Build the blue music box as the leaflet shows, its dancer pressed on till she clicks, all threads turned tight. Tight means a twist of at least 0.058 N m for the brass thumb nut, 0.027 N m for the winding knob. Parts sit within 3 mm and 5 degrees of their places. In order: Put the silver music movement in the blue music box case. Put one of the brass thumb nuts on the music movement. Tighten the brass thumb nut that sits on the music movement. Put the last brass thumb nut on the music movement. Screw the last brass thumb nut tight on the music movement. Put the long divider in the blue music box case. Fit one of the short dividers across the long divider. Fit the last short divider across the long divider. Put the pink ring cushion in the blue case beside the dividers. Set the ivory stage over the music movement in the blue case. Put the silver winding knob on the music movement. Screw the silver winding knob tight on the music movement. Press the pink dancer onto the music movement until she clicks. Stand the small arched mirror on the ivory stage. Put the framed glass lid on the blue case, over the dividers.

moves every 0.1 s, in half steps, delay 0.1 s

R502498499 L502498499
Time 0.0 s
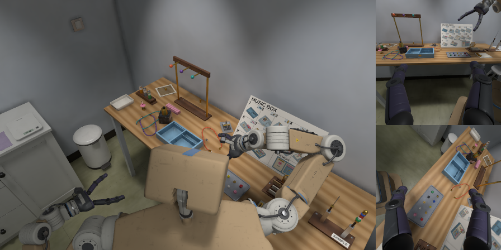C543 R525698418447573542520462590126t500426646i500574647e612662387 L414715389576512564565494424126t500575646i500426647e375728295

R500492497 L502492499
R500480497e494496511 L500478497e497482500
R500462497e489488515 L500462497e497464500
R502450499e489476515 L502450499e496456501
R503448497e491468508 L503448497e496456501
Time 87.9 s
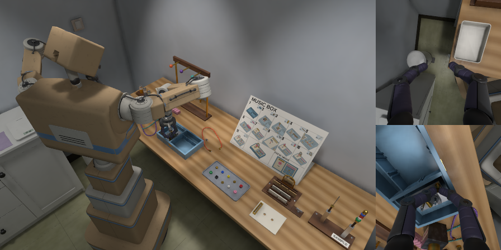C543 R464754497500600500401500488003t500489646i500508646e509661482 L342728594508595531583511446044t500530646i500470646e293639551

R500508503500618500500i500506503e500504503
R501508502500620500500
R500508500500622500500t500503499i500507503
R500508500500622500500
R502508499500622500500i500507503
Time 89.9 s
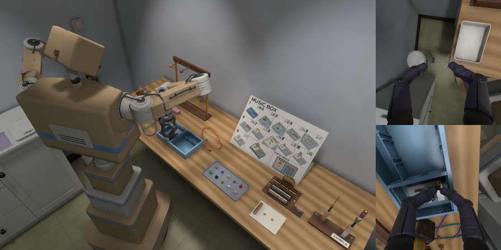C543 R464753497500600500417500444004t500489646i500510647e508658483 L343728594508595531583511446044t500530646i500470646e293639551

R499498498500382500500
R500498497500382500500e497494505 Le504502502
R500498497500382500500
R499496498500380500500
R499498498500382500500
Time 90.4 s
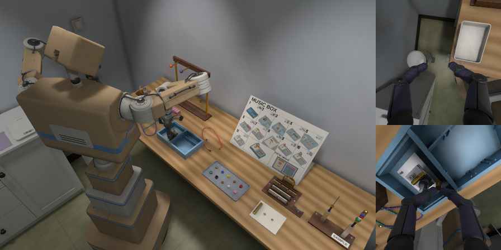C543 R464753498500600499512499401004t500489646i500510647e508657483 L343728594508595531583511446044t500530646i500470646e293639551

R499498498501382502500
R499498498501382502500
R500498497502380499500
R499498498502380499500
R499496498500382500500
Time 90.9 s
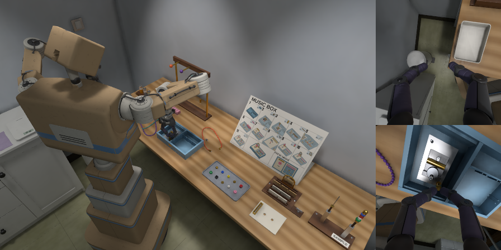C543 R464753498501600500594499466004t500489646i500510647e508657484 L343728594508595531583511446044t500530646i500470646e293639551

R499496498500380500500e500492503
R499498498500382500500
R499498498500384500500
R500498497500390500500
R500498497500432500500
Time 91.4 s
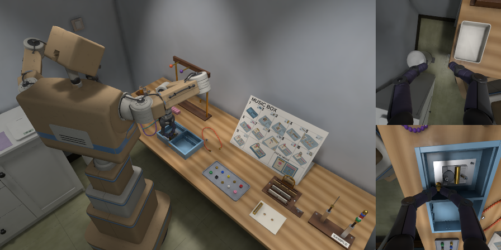C543 R464752498501600500573499568004t500489646i500510647e507656484 L343728594508595531583511446044t500530646i500470646e293639551

R499498498500474500500
hold
hold
R500506497
R502514499501502502500
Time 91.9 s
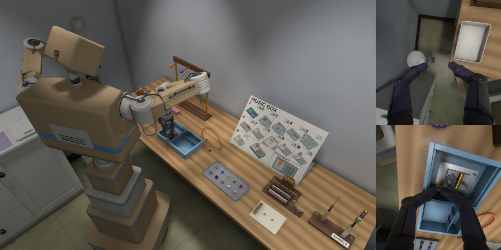C543 R464753498501600500557500582004t500489646i500510647e507657484 L343728594508595531583511446044t500530646i500470646e293639551

R500512500501504502500
R499508498500514500500e500504503
R500508497500554500500e500502503
R500506497500594500500e501504502
R500506497500614500500
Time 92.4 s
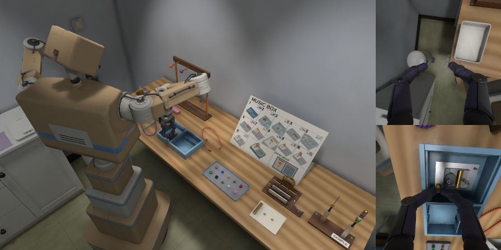C543 R464755498500600500577500563004t500489646i500510646e508658484 L342729594508595531583511446044t500530646i500470646e293639551

R500506497500618500500
R500506497500622500500
R499506496500622500500e503508500
R499506496501620502500i500499500
R499506496500618500500
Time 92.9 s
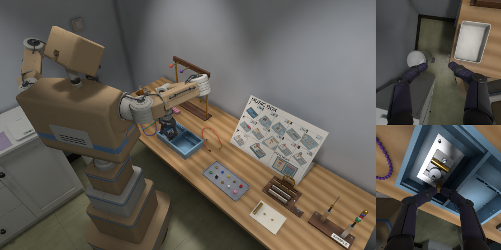C543 R464755498501600500592500462004t500490646i500511646e508659483 L342728594508595531583511446044t500530646i500470646e293639551

R499506496500620500500e495508504
R496506495500620500500
R496506495500620500500
R496506495500618503500i500498501
R495506497500618503500e500504500
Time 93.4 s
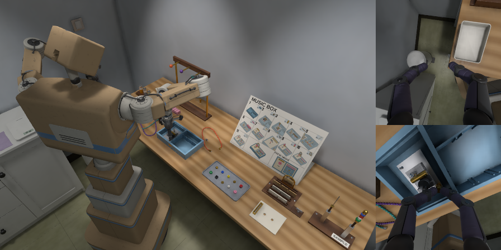C543 R465755498501600500508500400004t500490646i500511646e508660483 L343728594508595531583511446044t500530646i500470646e293639551

R496506498500618500500i500497501
R496506498500620500500
R494506500500622500500
R496506501500618500500
R496506501500622500500e500506503
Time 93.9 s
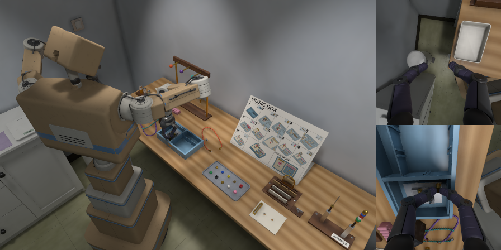C543 R464755497501600499415500447004t500489646i500509647e508661483 L343728594508595531583511446044t500530646i500470646e293639551

R497506500501618502500i500499500
R498506501501618502500
R498506501500622500500t500502500
R498506501500622500500e498508501
R500506500500620500500i500500501
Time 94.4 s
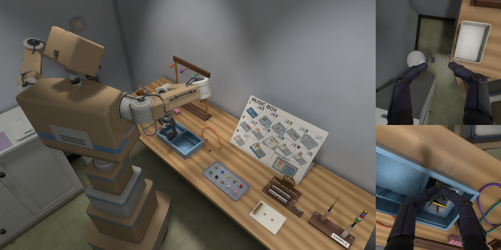C543 R464755497500600499414500550004t500488646i500509646e509662482 L342728594508595531583511446044t500530646i500470646e293639551

R500506500500620500500t500503499
R500506497500620500500e502506499
R500504497500610500500
R502496499500574500500i500501500
R506488498500522500500e498482501
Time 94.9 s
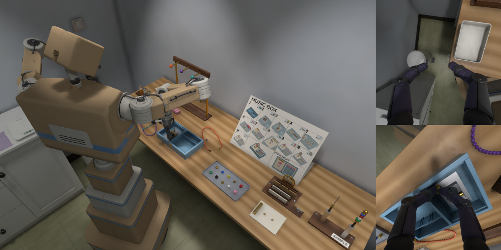C543 R463754498499600500498500600001t500490646i500508647e509663482 L342728594508595531583511446044t500530646i500470646e293639551

R506488498500460500500t500500501e498474504
R500490497500412500500t500499500e497482505
R497494497500390500500t500499500e498490504
R497496497500386500500
R499498498500386500500
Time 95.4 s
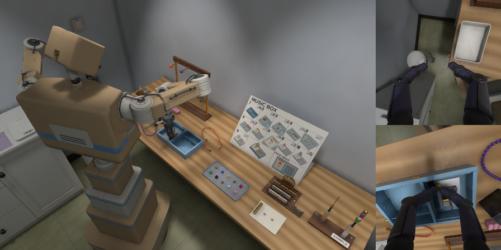C543 R464753498500600500442500581003t500490646i500510647e508659483 L343728594508595531583511446044t500530646i500470646e293639551

R500498497500386500500
R500498497500386500500e500492503
R500498497500386500500
R499498498500386500500
R499498498500384500500
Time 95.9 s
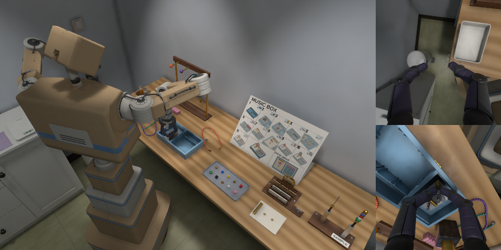C543 R464753498500600499401500490003t500490646i500510647e508658483 L343728594508595531583511446044t500530646i500470646e293639551

R499498498502384499500
R500498497502386499500e498494504
R500498497500384500500
R500496497500394500500
R499496498500432500500
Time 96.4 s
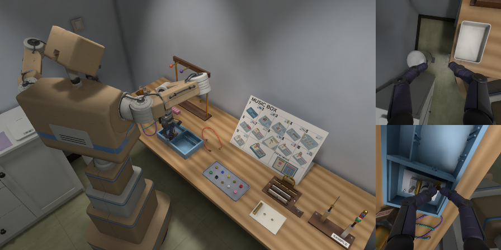C543 R464753498500600500460500408003t500490646i500510647e508657484 L343728594508595531583511446044t500530646i500470646e293639551

hold
R499498498500496500500
hold
hold
R503506497
R506514498503500500500
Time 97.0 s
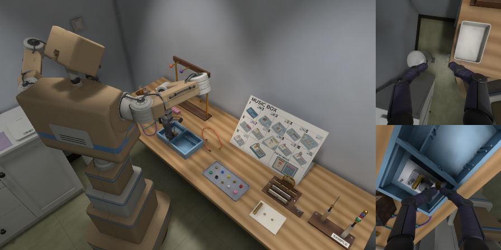C543 R464753498500600500480500402003t500490646i500510647e508657484 L343728594508595531583511446044t500530646i500470646e293639551

R503516497503504500500
R499514498500514500500
R499512498500548500500
R499510498500584500500t500499501e500508503
R499510498501602502500e498508501
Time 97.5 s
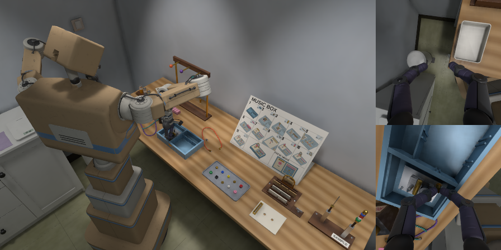C543 R465755498501600500457501410003t500490645i500510646e508659483 L342728594508595531583511446044t500530646i500470646e293639551

R499510498500604500500e497508505
R499510498500606500500i500500502e498510504
R500510500500606500500e497512503
R500510500500606500500e497512503
R500510500500608500500t500498502e497512503
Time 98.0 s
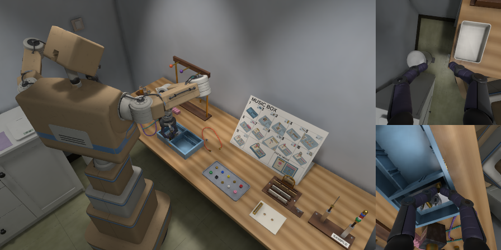C543 R464755498501600500401501483004t500490646i500511646e508660483 L342728594508595531583511446044t500530646i500470646e293639551

R500510497500606500500i500498501e501508502
R499506496501606502500t500500501i500495499
R499500496500604500500
R499496496500598500500t500503499i500494498
R499484496500560500500
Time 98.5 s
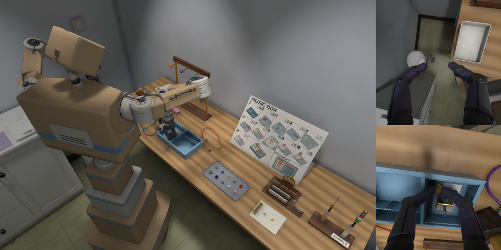C543 R465756498501600500430501571009t500487648i500513649e508662483 L343728594508595531583511446044t500530646i500470646e293639550

R497472497500524500500t500504498i500494497
R497470497i500494497
R499476498i500497498
R499486498t500499500i500501500
Rt500499500i500503501
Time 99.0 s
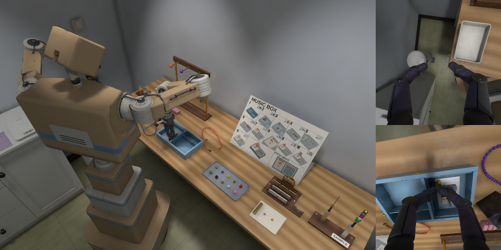C543 R465751498501600500445501583000t500491646i500507646e509659482 L342728594508595531583511446044t500530646i500470646e293639550

hold
hold
R499498498500458500500
R499500498500414500500e500496500 Le504500502
R499500496500396500500
R499500496500394500500
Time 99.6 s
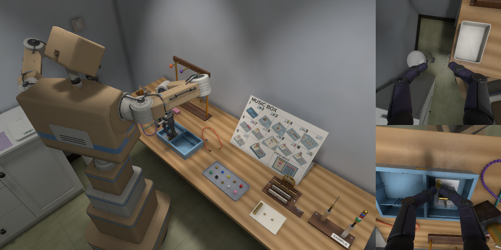C543 R464751498501600500422501563003t500490646i500510647e508658483 L343728594508595531583511446044t500530646i500470646e293639550

R497502497500396500500
R497500497500396500500e501498502
R499500496500394500500
R499500496500394500500
R499500496500394500500e498496501
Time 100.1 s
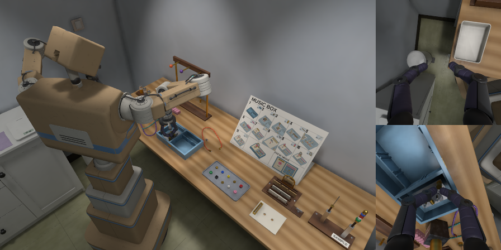C543 R464752497501600500405501470003t500490646i500510647e508658483 L343728594508595531583511446044t500530646i500470646e293639550

R500500497500394500500
R499500498500396500500
R499502498500402500500
R500508497500436500500
R500514497
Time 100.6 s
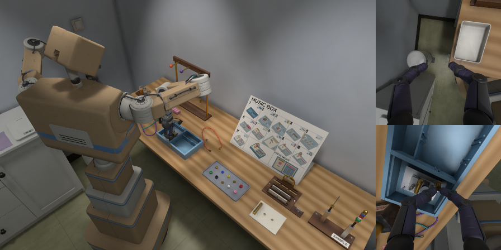C543 R464753497500600500470500405003t500490646i500510647e508658483 L343728594508595531583511446044t500530646i500470646e293639551

R499514498501500502500
R497512497501514502500
R497512497500548500500
R499510498500584500500e494508505
R499510498500604500500e497504505
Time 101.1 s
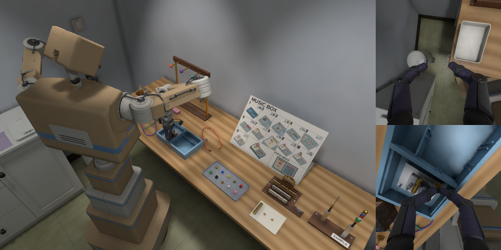C543 R464755497500600500466500406003t500489646i500509645e509661482 L342728594508595531583511446044t500530646i500470646e293639551

R499510498500608500500i500501502
R499508498500608500500
R497508500500608500500t500502500
R497508503502608499500t500503500
R498506504502610499500i500502503
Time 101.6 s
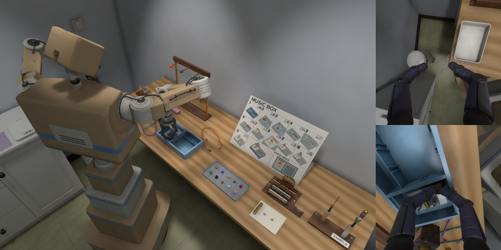C543 R464755496500600499404500472005t500487647i500509645e509661482 L343728594508595531583511446044t500530646i500470646e293639551

R501506504502608499500t500504499e495506504
R501502502500606500500t500505498i500497500
R499498498500606500500i500495499
R497496497500598500500i500494498
R497484497500562500500i500493497e501486502
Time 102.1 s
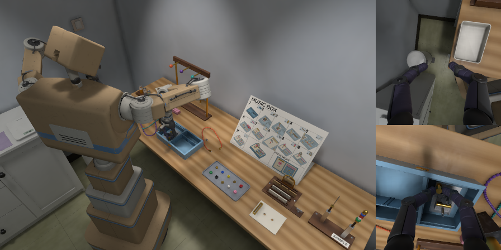C543 R464756497500600499424501565009t500488647i500515649e508663482 L343728594508595531583511446044t500530646i500470646e293639551

R496472495500524500500t500505498i500493497
R497470497i500492496
R500478497t500501499i500496498e498478501
R500486497t500498501i500501500e495482504
R499492498t500497501e498486504
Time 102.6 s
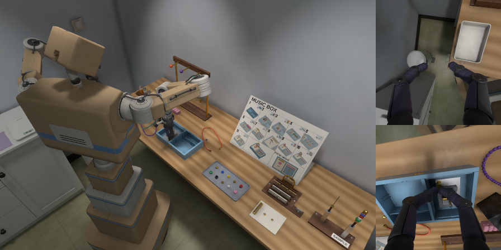C543 R464751497500600499445501584000t500492645i500508646e508658483 L342728594508595531583511446044t500530646i500470646e293639550

Ri500502501e500492503
hold
Ri500501500
hold
hold
R496510498503500500500
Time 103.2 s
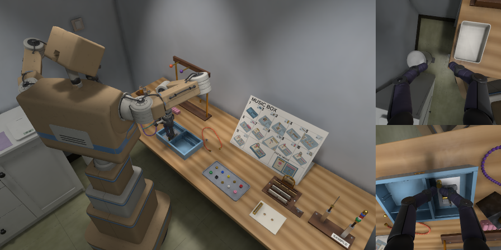C543 R464751497500600499445501583003t500489646i500510646e508656483 L343728594508595531583511446044t500530646i500470646e293639550

R493522495
R495524494
R497520497500502500500
R500512497500512500500
R502510496500526500500i500502502
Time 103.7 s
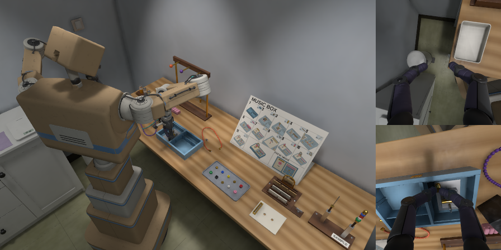C543 R463755497500600501445500584003t500489646i500508645e508660484 L342728594508595531583511446044t500530646i500470646e293639550

R502510496500542500500t500501500i500503503
R502510496500554500500
R502510496500550500500t500502500
R502508496500536500500i500504504
R505500496500520500500
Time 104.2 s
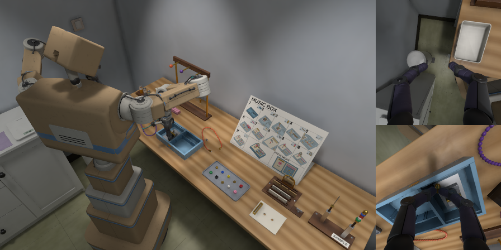C543 R463755497500600501478499598003t500488646i500508645e508660484 L342728594508595531583511446044t500530646i500470646e293639551

R505488496t500503499i500505504
R503480497497504500500
R500476497t500500499i500501501
R500482497t500499500i500498498e497480503
Re497486503
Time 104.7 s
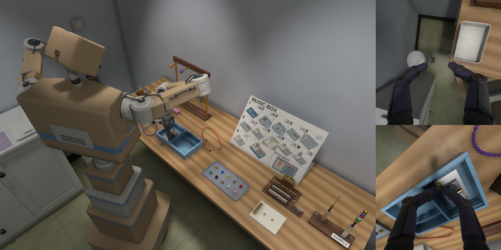C543 R463751497500600500487500599005t500491646i500512649e508658483 L343728594508595531583511446044t500530646i500470646e293639550

R499496498
hold
R499500498500494500500
R499510498501464502500
R497520497501440502500
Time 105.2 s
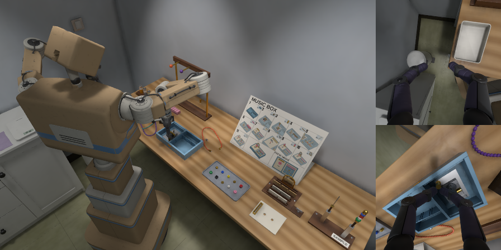C543 R463751497500600500485500599003t500490646i500510647e508656484 L343728594508595531583511446044t500530646i500470646e293639550

R499524498500454500500
R500520497
R500510497500506500500
R500508497500518500500
R500508497500530500500
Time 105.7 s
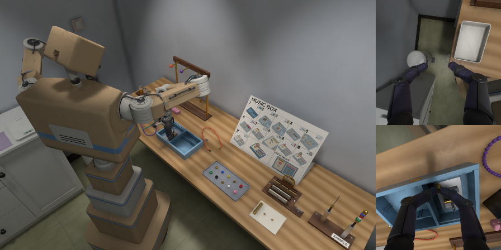C543 R463755497500600500459500591003t500490645i500510646e508660484 L342728594508595531583511446044t500530646i500470646e293639551

R500508497500538500500
R500508497500534500500
R503506497500526500500t500500501
R506496498500516500500i500501502
R507484499
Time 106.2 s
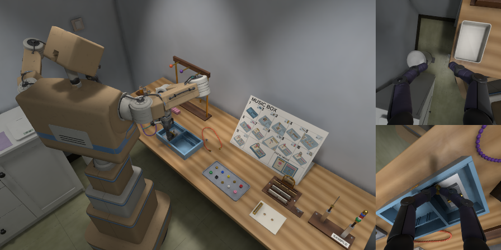C543 R462755497500600501483499599004t500488646i500509646e508661484 L342728594508595531583511446044t500530646i500470646e293639551

R506478498t500501500i500501501
R500474497
Ri500500499
R499492498
hold
